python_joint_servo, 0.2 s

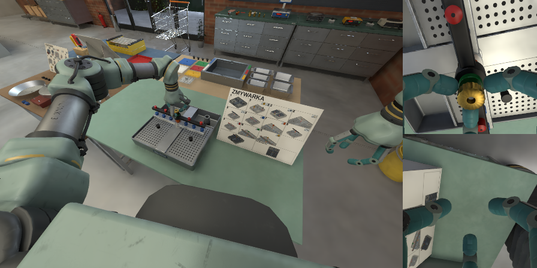R joints 111 70 -102 114 -119 115 35, 411 -383 286, 0 0 -100, -87 50 0, 48, tips 0 -32 147, 28 16 147, -28 16 147. L joints 95 32 -109 70 -107 90 -167, 605 250 165, 0 0 -100, -100 -7 0, 29, tips 0 24 131, 18 -12 131, -19 -10 131. Torso joints 474. Base. Camera 101 14 654, 62 13 -78, 20 -98 0
right.servo_j([1.937, 1.227, -1.777, 1.987, -2.074, 2.015, 0.605])
right.gripper.move(0.048)
right.move_thumb(0.000, -0.032, 0.147)
right.move_index(0.028, 0.016, 0.147)
right.move_middle(-0.028, 0.016, 0.147)
left.servo_j([1.655, 0.561, -1.907, 1.225, -1.863, 1.573, -2.909])
left.gripper.move(0.029)
left.move_thumb(0.000, 0.024, 0.131)
left.move_index(0.018, -0.012, 0.131)
left.move_middle(-0.019, -0.010, 0.131)
torso.move(0.474)
base.move(0.000, 0.000, 0.000)

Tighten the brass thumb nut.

right.move_middle(-0.029, 0.016, 0.147)
left.servo_j([1.655, 0.561, -1.908, 1.224, -1.863, 1.573, -2.908])
left.gripper.move(0.035)
left.move_thumb(0.000, 0.025, 0.132)
left.move_index(0.022, -0.013, 0.132)
left.move_middle(-0.022, -0.012, 0.132)
